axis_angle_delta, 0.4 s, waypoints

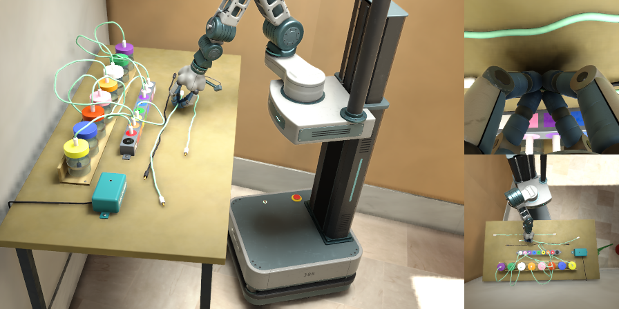R 473 -159 29, 38 -18 -91, 88 38 30, 7, tips 0 -12 158, 13 0 159, 0 15 159, -13 0 159. Base. Camera 734 1453 1049, -23 -76 -61, -97 24 6

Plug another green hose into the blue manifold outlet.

position: 0.0 0.0 -0.3; rotation: 0.83 0.40 -0.40 0.1; gripper: 0.0; thumb: 0.0 0.1 -0.3; index: -0.4 0.0 -0.3; middle: 0.0 -0.5 -0.3; ring: 0.4 0.0 -0.4
base: 0.0 0.0 0.0
